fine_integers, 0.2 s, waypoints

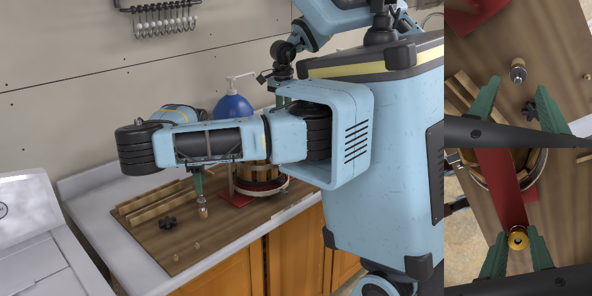R 426 -105 251, -1 0 -100, 100 -4 -1, 26. L 419 271 127, 1 0 -100, -70 71 -1, 48. Base. Camera -395 777 679, 73 -54 -42, -62 -78 -8
42597,-10451,25116,-22649,-21677,126,2633,41906,27063,12678,-11920,28985,-102,4752,0,0,0

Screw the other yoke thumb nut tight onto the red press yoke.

42695,-10551,25216,-20160,-24020,137,4133,41906,27045,12643,-11918,28988,-98,4752,-8,-2,-2
